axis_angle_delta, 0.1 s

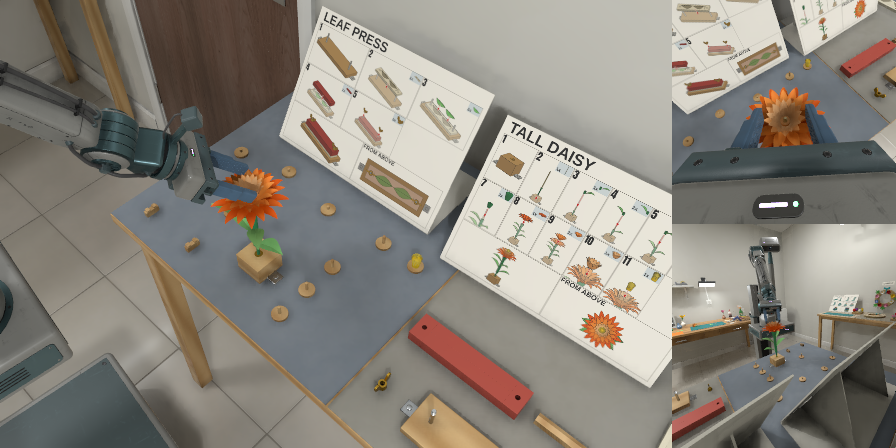R 518 -176 1043, 71 -31 -63, -40 -92 0, 53. Camera 174 -798 1793, 41 47 -78, 76 -65 0

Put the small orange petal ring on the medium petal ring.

position: 0.0 0.1 -0.1; gripper: 4.7
